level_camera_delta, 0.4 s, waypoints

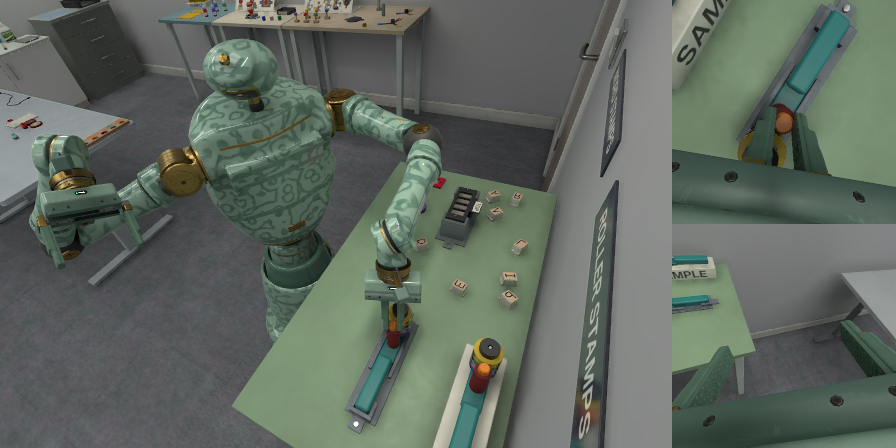R -467 420 409, 45 49 -75, -64 -40 -65, 110. L 36 698 388, -5 93 -35, -99 0 16, 18. Base. Camera 805, -9 70 71, 99 12 0

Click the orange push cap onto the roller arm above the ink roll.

R500500500500500500500 L500509500499500500492 B500500500
